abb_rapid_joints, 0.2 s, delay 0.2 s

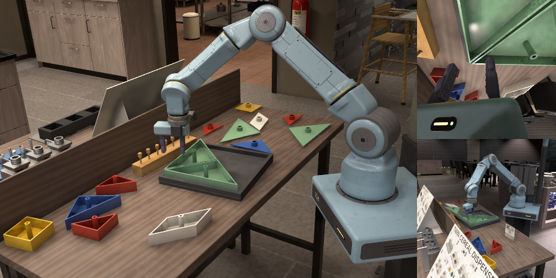R joints 47 46 31 92 -41 58 -94, 561 -253 900, 2 5 -100, -94 33 0, 51. Torso joints 506. Base. Camera 615 1082 1530, -10 -91 -41, -99 13 -4
MoveAbsJ [47.2,46.4,31.1,91.5,-41.0,58.0,-93.6], vmax, fine, tool0;
g_MoveTo 50.7;
Set_torso [505.6];
Set_base [0.0,0.0,0.0];

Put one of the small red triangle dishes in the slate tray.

MoveAbsJ [35.6,50.6,30.1,83.3,-36.2,58.3,-77.3], vmax, fine, tool0;
Set_base [0.0,-0.2,0.0];
